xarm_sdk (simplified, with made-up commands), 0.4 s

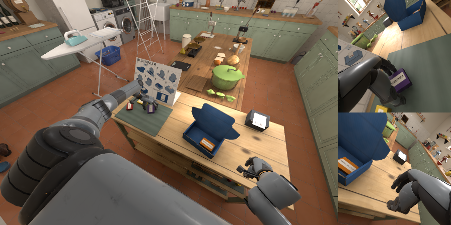R 391 -237 919, -1 -1 -100, 97 -23 0, 33, tips 17 22 124, 26 72 124, 6 72 125, -13 40 67. L 569 443 810, -1 0 -100, -55 84 0, 70, tips 17 -3 124, 27 -88 125, 6 -89 125, -13 -40 66. Head 28 52. Camera 117 35 1502, 55 29 -78, 46 -89 0
right.set_servo_cartesian([390.7, -236.9, 918.6, -179.8, 0.6, 76.5])
right.set_gripper_position(296)
right.move_thumb(16.9, 21.8, 123.6)
right.move_index(25.8, 71.6, 124.3)
right.move_middle(5.6, 71.8, 124.6)
right.move_ring(-13.1, 40.1, 66.5)
left.set_servo_cartesian([569.2, 443.4, 809.7, 179.8, -0.3, -146.8])
left.set_gripper_position(615)
left.move_thumb(17.1, -3.0, 123.9)
left.move_index(27.4, -88.4, 124.8)
left.move_middle(5.6, -89.5, 124.8)
left.move_ring(-13.1, -40.1, 66.5)
head.move(27.7, 51.6)

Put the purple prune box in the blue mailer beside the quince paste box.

right.set_servo_cartesian([390.7, -237.0, 918.6, -179.8, 0.6, 76.4])
right.set_gripper_position(294)
right.move_thumb(17.0, 21.7, 124.1)
right.move_index(26.1, 71.6, 124.3)
right.move_middle(5.6, 72.1, 124.9)
right.move_ring(-12.9, 40.1, 66.4)
left.set_servo_cartesian([569.4, 443.4, 808.5, 179.8, -0.3, -146.8])
left.set_gripper_position(504)
left.move_thumb(17.2, -8.5, 123.9)
left.move_index(27.1, -80.6, 124.8)
left.move_middle(5.6, -81.3, 124.8)
left.move_ring(-13.3, -40.3, 66.2)
head.move(27.5, 51.7)
